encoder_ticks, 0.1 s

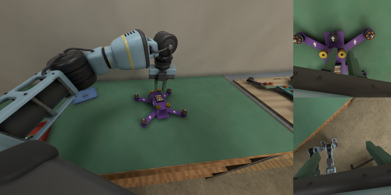R joints 27 122 29 122 128 -90 42, 366 -339 205, 0 0 -100, 0 -100 0, 110. L joints 126 17 -83 71 -89 98 -108, 604 90 76, 0 -1 -100, 30 -95 0, 25. Torso joints 330. Base. Head 19 44. Camera 217 27 385, 68 24 -69, 33 -95 0
2350,3433,2380,3439,3504,1027,2527,110,3483,2242,1098,2857,1041,3167,819,25,330,0,0,2048,2264,2544

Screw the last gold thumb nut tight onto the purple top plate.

2349,3433,2380,3439,3504,1027,2527,110,3482,2242,1101,2854,1043,3167,1152,25,330,0,0,2048,2264,2544
